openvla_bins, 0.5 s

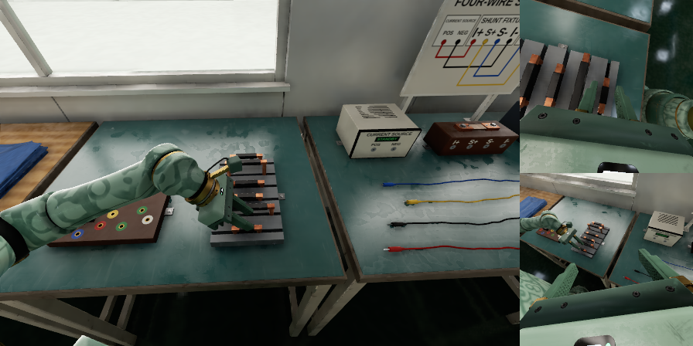R 282 -21 167, -43 -8 90, 80 -49 33, 110. L -29 105 512, 62 54 58, 5 70 -71, 32. Base. Camera 518, 0 -71 -71

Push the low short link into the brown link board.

128 128 128 128 128 128 255 128 144 144 128 128 128 73 128 128 128
